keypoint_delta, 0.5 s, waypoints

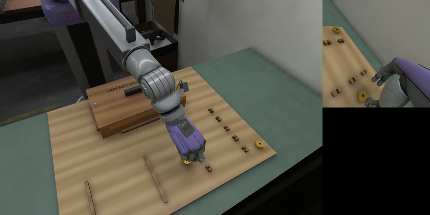R 80 499 265, 0 100 0, 71 0 -71, 36, tips 15 22 122, 23 73 123, 6 73 123, -9 32 78, -19 32 71. Base. Camera 1384, 0 75 66, 100 0 0

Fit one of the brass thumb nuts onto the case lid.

R499550500504501496497500503t500505500i500498500m500498500r500499499l501500499 B500500500
